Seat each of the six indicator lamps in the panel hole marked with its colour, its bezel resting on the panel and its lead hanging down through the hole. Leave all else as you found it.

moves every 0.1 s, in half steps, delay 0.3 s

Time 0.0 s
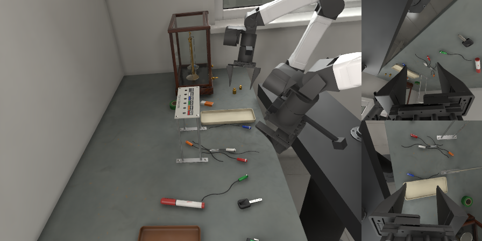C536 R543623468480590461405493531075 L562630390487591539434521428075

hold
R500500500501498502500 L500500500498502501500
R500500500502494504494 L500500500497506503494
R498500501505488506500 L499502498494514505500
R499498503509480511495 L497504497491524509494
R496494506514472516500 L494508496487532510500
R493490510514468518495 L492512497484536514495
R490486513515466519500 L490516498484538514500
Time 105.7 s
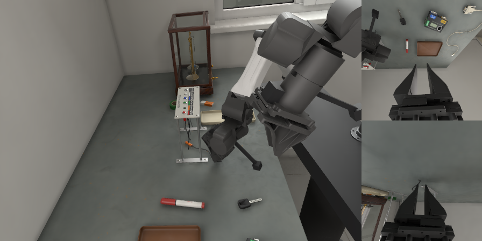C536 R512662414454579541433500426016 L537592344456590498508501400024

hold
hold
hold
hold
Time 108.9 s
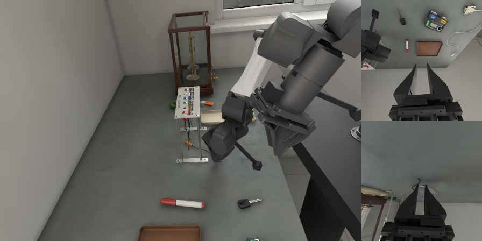C536 R512662414454579541433500426016 L537592344456590498508501400024

hold
hold
hold
hold
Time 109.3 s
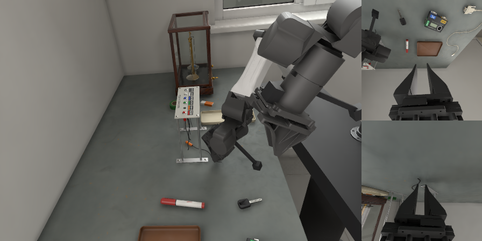C536 R512662414454579541433500426016 L537592344456590498508501400024

hold
R502502505
R500506511500500500500
R502514510
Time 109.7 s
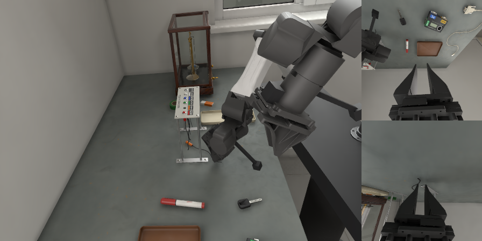C536 R512662414454579541433500426016 L537592344456590498508501400024

R501520506
R501518502
R500516500
R500516500
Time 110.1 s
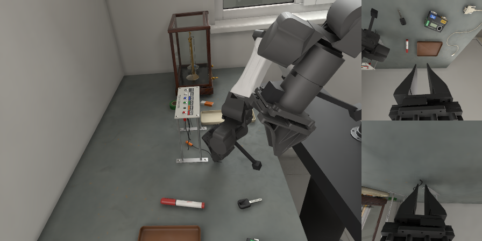C536 R512664416454579541433500426016 L537592344456590498508501400024

R500516500499500498500
hold
hold
R500514500499500498497
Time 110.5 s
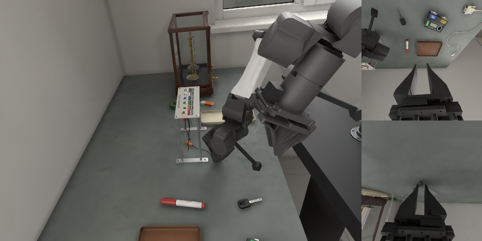C536 R512665416454579541433500426016 L537592344456590498508501400024

hold
R503514501
R503514501499500498497
hold
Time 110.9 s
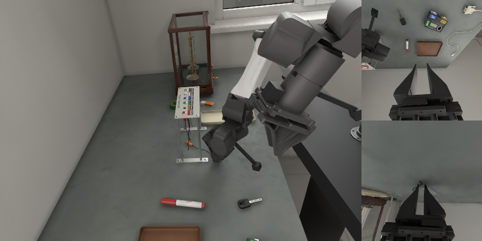C536 R512665416454579541433500425013 L537592344456590498508501400024

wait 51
R503512503
R503510503498500496497
R503510503
hold
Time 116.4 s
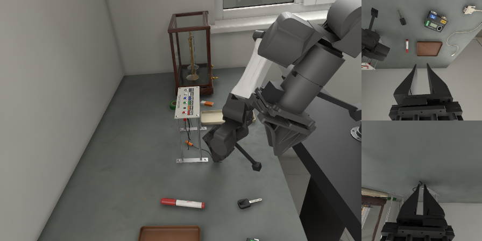C536 R512665416453578541434499425011 L537592344456590498508501400024

R503510503499502498497
hold
hold
hold
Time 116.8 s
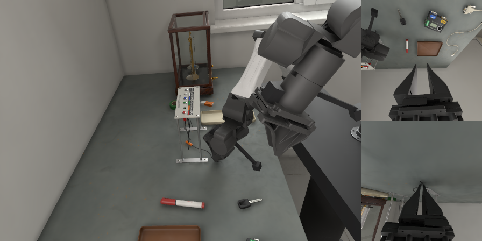C536 R512665416453579541434499425000 L537592344456590498508501400024

hold
R503506501
R503502501498500496500
R510496498498500495500
R518490492495500494500
R526490489495500494500
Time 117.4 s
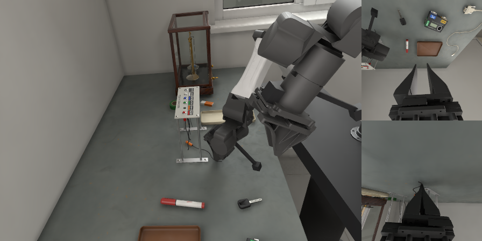C536 R512665416453578541433499425000 L537592344456590498508501400024

R527492486495500494500
R525496487496498495500
R517498490
hold
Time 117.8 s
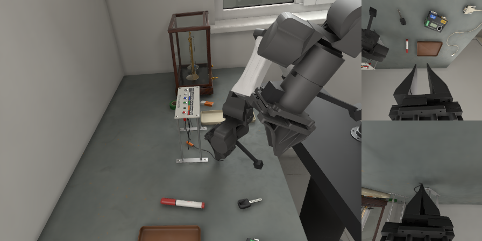C536 R515663415456581539433499425000 L537592344456590498508501400024

hold
R504498498
hold
hold
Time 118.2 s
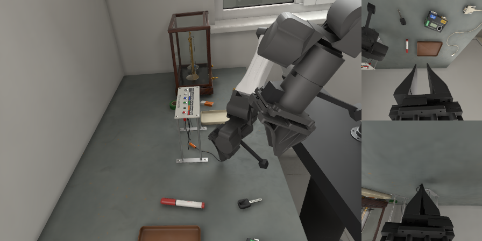C536 R518663414457582538434500425000 L537592344456590498508501400024

hold
R503500497
hold
hold
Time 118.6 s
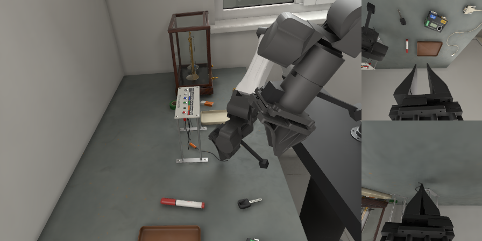C536 R518663414457582538434500425000 L537592344456590498508501400024

hold
hold
hold
hold
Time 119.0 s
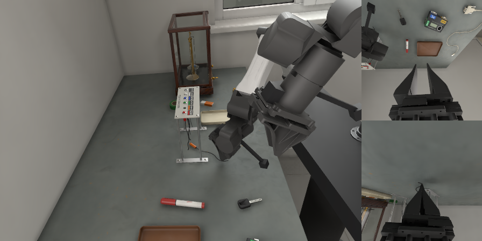C536 R518663414457582538434500425000 L537592344456590498508501400024

R507500492497500497500
R516500486496500495500
R530500480495500494500
R543498470494498492500
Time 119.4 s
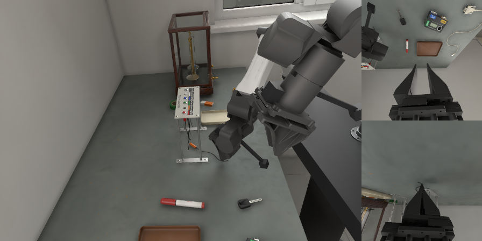C536 R518663414457582537434500425000 L537592344456590498508501400024

R558500459491498489500
R567502448490496487500
R571500439489496485500
R570498436489496485500
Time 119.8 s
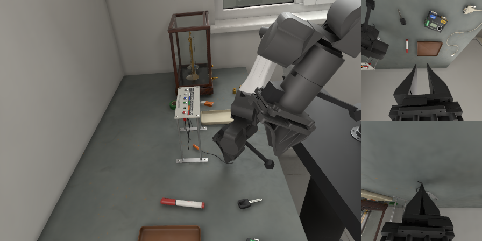C536 R523663410460585535434500424000 L537592344456590498508501400024

R568502432489498485500
R565504429489498485500
R561502426488496483500
R558502424488496483500
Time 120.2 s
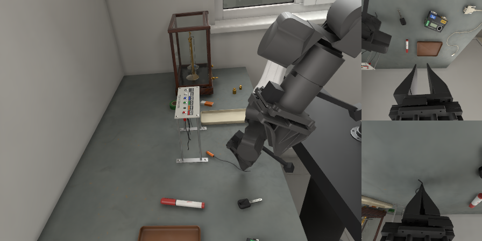C536 R536663399467590528437500423000 L537592344456590498508501400024

R551502422489496485500
R544502428492496486500
R536502438492498488500
R527504448493498490500
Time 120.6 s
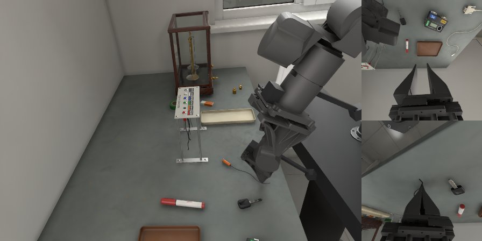C536 R547663385475595520438501421000 L537592344456590498508501400024

R519504463496498491500
R511504475
R507502486498500496500
hold
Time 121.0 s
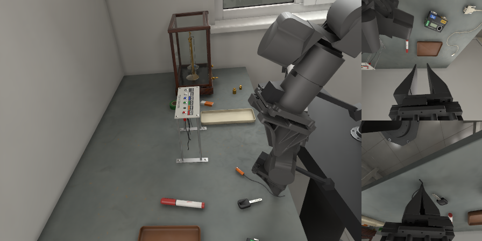C536 R554663373482597514440501420000 L537592344456590498508501400024

hold
hold
R502502499500500500526
hold
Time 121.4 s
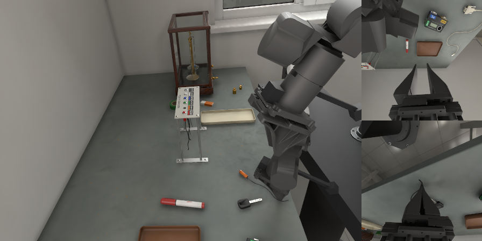C536 R555664370485598513441501420000 L537592344456590498508501400024

hold
hold
hold
hold
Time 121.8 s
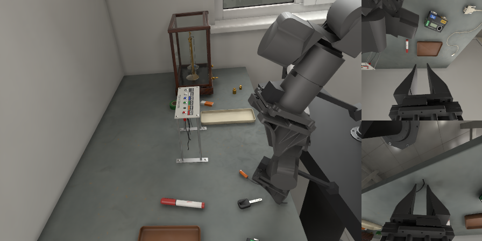C536 R555664370485598513441501420026 L537592344456590498508501400024

R499492503499504498500
R496482506498506495500
R488472516493512490500
R473470532489518485500
R456472553485524481500
R443476569482526480500
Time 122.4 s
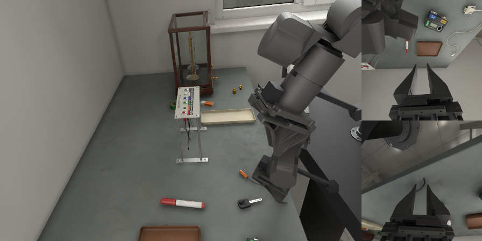C536 R555662371487598512439502421026 L537592344456590498508501400024

R437478579482528480500
R438478581480528480500
R441484579479526483500
R449492571480522485500
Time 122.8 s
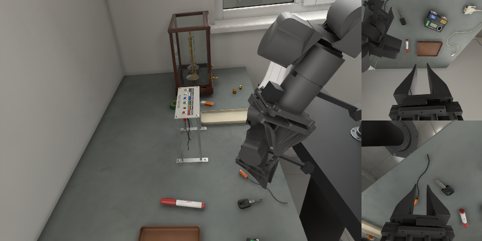C536 R546657381501600503428503431026 L537592344456590498508501400024

R461504555484518488500
R473514538485516491500
R486518522489512494500
R492518512
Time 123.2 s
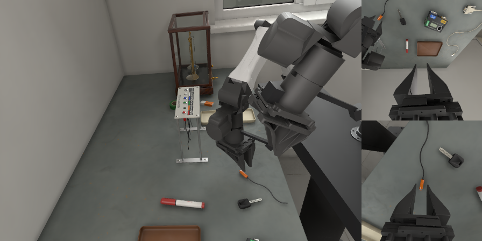C536 R535655395511599490417504444026 L537592344456590498508501400024

R495510504497504497500
hold
hold
hold
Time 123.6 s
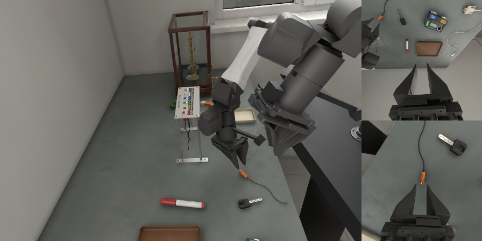C536 R533658400513598483414503449026 L537592344456590498508501400024

R499510498500500500497
R499520498500498500495
R497526499
R499528498
R500526500
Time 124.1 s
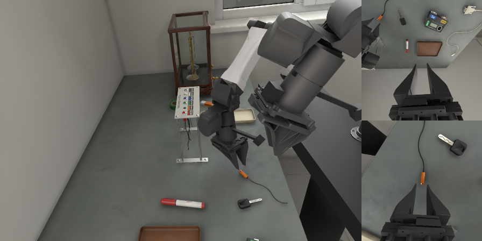C536 R533659400514598483414504450025 L537592344456590498508501400024

R499520503
hold
hold
R500504500500500500495
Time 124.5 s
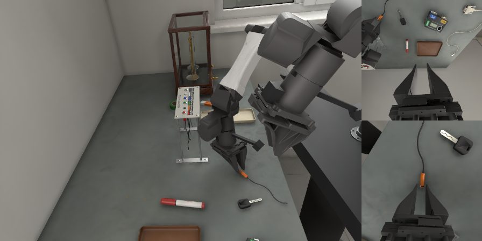C536 R532663399514598483414504449021 L537592344456590498508501400024

hold
hold
R503504501500500500495
hold
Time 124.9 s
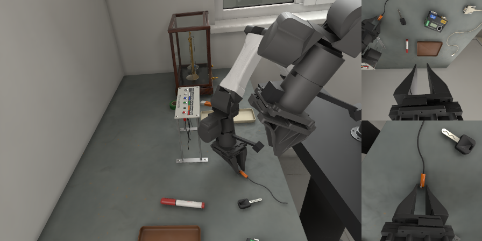C536 R532664399514597483414503449016 L537592344456590498508501400024

R502506504502500499497
hold
R502504504502500499497
R502504504502500499497
R502504504502500499497
R502504504502500499497
